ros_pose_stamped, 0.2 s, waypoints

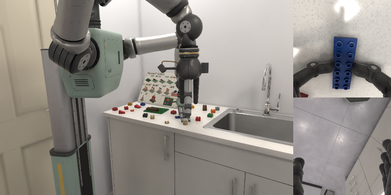R 463 -232 293, 0 0 -100, 0 100 0, 126, tips 0 -75 145, 23 74 147, 0 74 147, -23 74 147. L 402 540 2, 1 0 -100, -32 95 0, 26, tips 0 24 128, 23 -99 132, 0 -20 129, -23 -99 132. Base. Camera 476 -904 468, -21 95 -22, 98 21 -3
right_pose: {position: {x: 0.4625, y: -0.2316, z: 0.2932}, orientation: {x: 0.000, y: -1.000, z: 0.000, w: 0.001}}
right_gripper: {position: 0.1261}
right_thumb: {thumb_x: 0.0000, thumb_y: -0.0753, thumb_z: 0.1451}
right_index: {index_x: 0.0230, index_y: 0.0736, index_z: 0.1467}
right_middle: {middle_x: 0.0000, middle_y: 0.0736, middle_z: 0.1467}
right_ring: {ring_x: -0.0230, ring_y: 0.0736, ring_z: 0.1467}
left_pose: {position: {x: 0.4025, y: 0.5401, z: 0.0019}, orientation: {x: -0.160, y: 0.987, z: -0.001, w: 0.004}}
left_gripper: {position: 0.0258}
left_thumb: {thumb_x: 0.0000, thumb_y: 0.0240, thumb_z: 0.1282}
left_index: {index_x: 0.0230, index_y: -0.0991, index_z: 0.1324}
left_middle: {middle_x: 0.0000, middle_y: -0.0195, middle_z: 0.1291}
left_ring: {ring_x: -0.0230, ring_y: -0.0990, ring_z: 0.1325}
base: {forward: 0.0000, left: 0.0000, turn_left: 0.000}

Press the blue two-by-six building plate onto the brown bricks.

right_pose: {position: {x: 0.4626, y: -0.2311, z: 0.2932}, orientation: {x: 0.000, y: -1.000, z: 0.000, w: 0.000}}
left_pose: {position: {x: 0.4025, y: 0.5401, z: 0.0059}, orientation: {x: -0.159, y: 0.987, z: 0.000, w: 0.004}}
left_gripper: {position: 0.0108}
left_thumb: {thumb_x: 0.0000, thumb_y: 0.0211, thumb_z: 0.1278}
left_index: {index_x: 0.0230, index_y: -0.0983, index_z: 0.1322}
left_middle: {middle_x: 0.0000, middle_y: -0.0155, middle_z: 0.1291}
left_ring: {ring_x: -0.0230, ring_y: -0.0978, ring_z: 0.1336}
base: {forward: -0.0004, left: -0.0002, turn_left: -0.001}
